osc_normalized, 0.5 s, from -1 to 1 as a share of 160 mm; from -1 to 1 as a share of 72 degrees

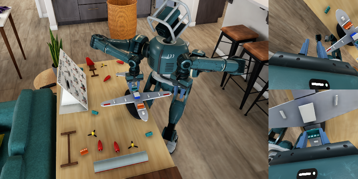R 312 -100 130, 0 0 -100, 71 -71 0, 39. L 404 231 287, 1 0 -100, -26 -96 0, 29. Base. Camera 1310 477 1069, -67 -39 -64, -50 86 1

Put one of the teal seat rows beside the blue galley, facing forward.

[0.002, 0.008, -0.015, -0.002, -0.001, -0.004, 0.49, 0.000, 0.000, 0.000, 0.000, 0.000, 0.000, 0.48, 0.000, 0.000, 0.000]
